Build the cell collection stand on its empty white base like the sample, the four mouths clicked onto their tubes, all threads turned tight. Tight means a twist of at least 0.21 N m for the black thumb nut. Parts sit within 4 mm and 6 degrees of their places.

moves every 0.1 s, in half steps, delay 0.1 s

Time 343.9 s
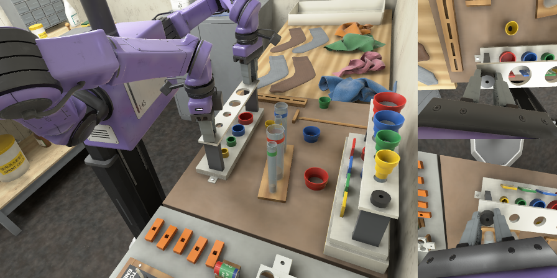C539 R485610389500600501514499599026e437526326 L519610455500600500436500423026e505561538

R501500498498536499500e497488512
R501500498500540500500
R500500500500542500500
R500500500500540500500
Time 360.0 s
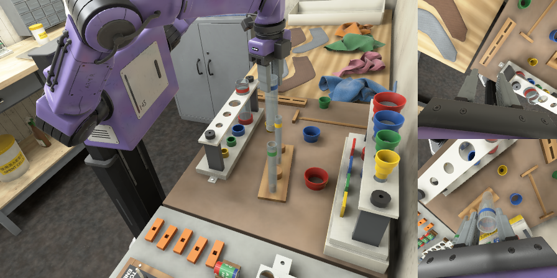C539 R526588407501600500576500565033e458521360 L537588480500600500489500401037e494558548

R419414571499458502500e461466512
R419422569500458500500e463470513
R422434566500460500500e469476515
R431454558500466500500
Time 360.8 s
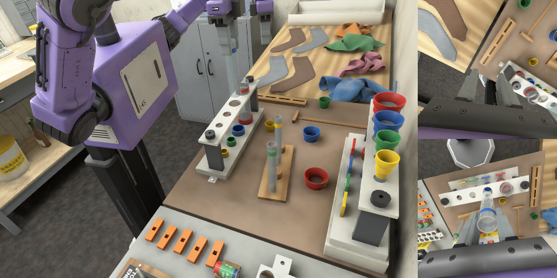C539 R504570426500600499547501589033e448512364 L536588480500600500489500401037e494558548

R497536503502498501500
R498524499
hold
hold
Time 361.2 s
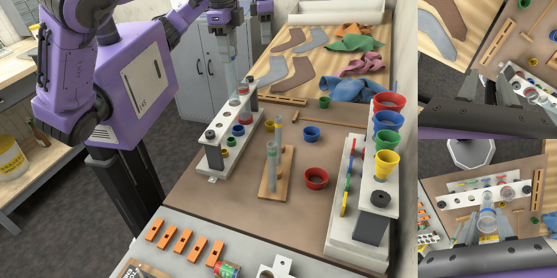C539 R504576427500600500545500589033e449513363 L537588480500600500489500401037e494558548

hold
R500500500
hold
R500502500
R502504499
R502508499499500498500
R502510499
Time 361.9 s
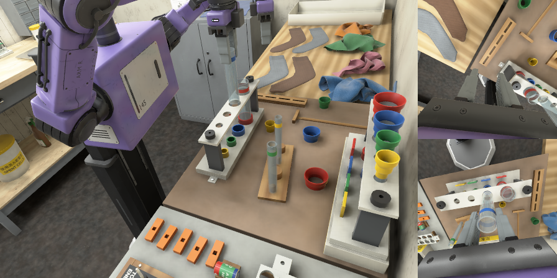C539 R504576427500600500545500589033e449513363 L536588480500600500489500401037e494558548

R500512500
R498514499500500500500e508506494
R498512499
hold
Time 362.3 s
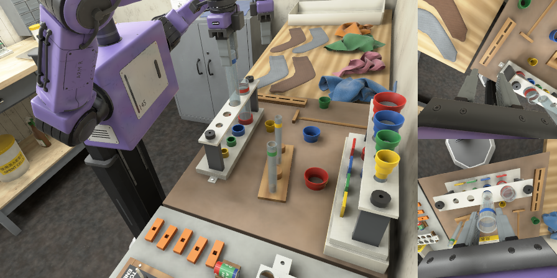C539 R504578427501600499545500589033e449513363 L536588480500600500489500401037e494558548

hold
hold
R502500501500500500500
hold
hold
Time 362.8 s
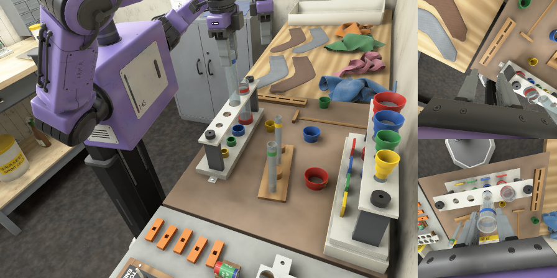C539 R504578427502600499545500589033e450513363 L536588480500600500489500401037e494558548

R501500498
R501500498500500500500
hold
R500502500499500502500
R500504500
R498508499
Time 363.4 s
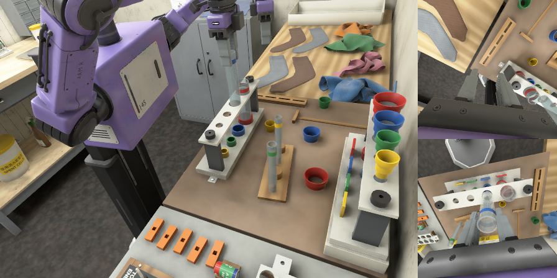C539 R504578426501600499545500589033e450513363 L536588480500600500489500401037e494558548

hold
hold
hold
R501498498
R501488498
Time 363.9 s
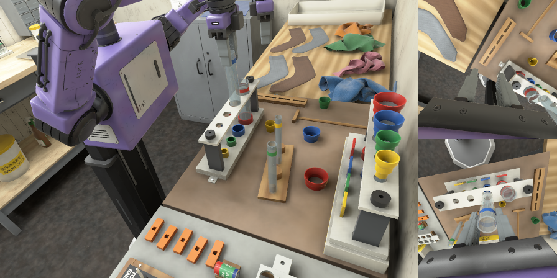C539 R504578427502600499545500589033e450513363 L536588480500600500489500401037e494558548

R500486500
hold
hold
hold
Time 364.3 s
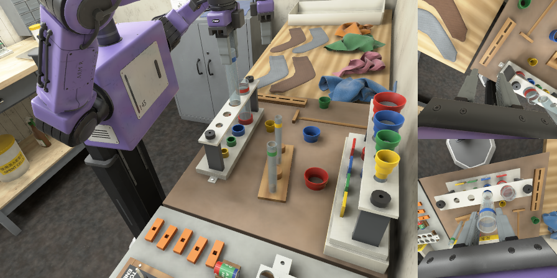C539 R504576426501600499545501589033e449513363 L537588480500600501489500401037e494558548

hold
hold
R498502499502500501500
R498504499
R498508499
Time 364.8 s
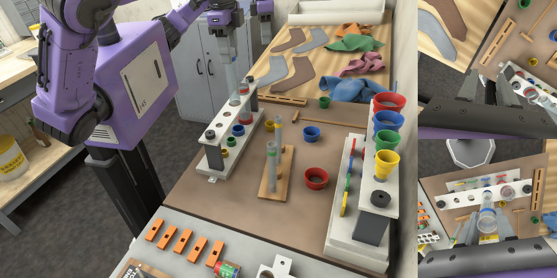C539 R504576427501600499545501589033e449513363 L537588480500600500489500401037e494558548

R498510499502500501500
R500512500
R500512500
R500510500
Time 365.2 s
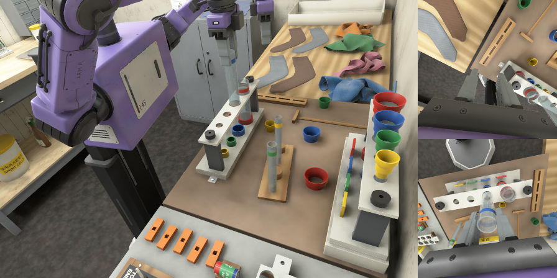C539 R503578427500600500545500589033e450513363 L536588480500600500489500401037e494558548

hold
hold
hold
R500530500
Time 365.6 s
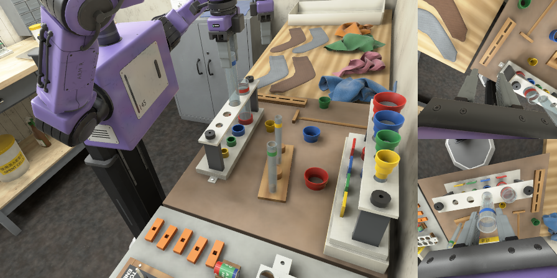C539 R504579427500600500545500589033e450514362 L536588480500600500489500401037e494558548

R500560500e520514495
R500590500e529522493
R501600498
R501590498
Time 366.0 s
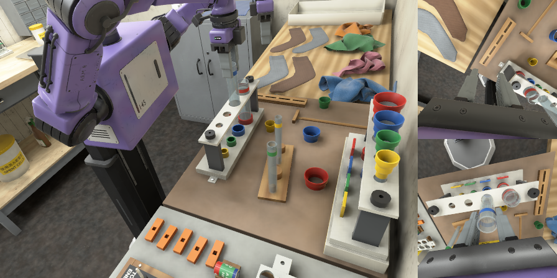C539 R504588427500600500545500589033e452515362 L536588480500600500489500401037e494558548

R498570499
R498542499
hold
hold
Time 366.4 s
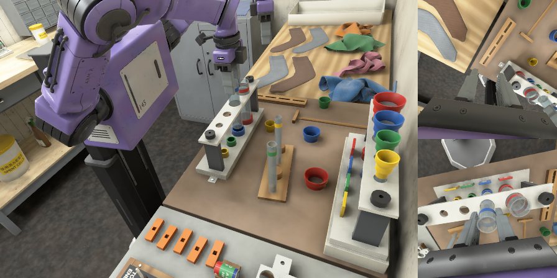C539 R504600427500600500545500589033e456518362 L536588480500600500489500401037e494558548

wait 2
R500500500
R500504500
R500508500
R500512500
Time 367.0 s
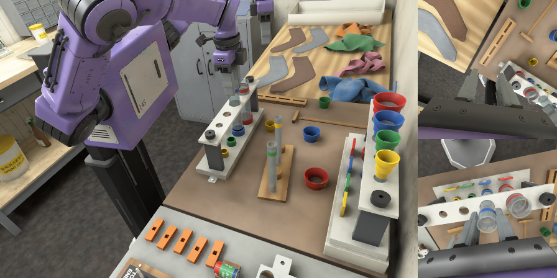C539 R504600427500600500545500589033e456518362 L536588480500600500489500401037e494558548

R500512500
R500514500
R500514500
R500514500
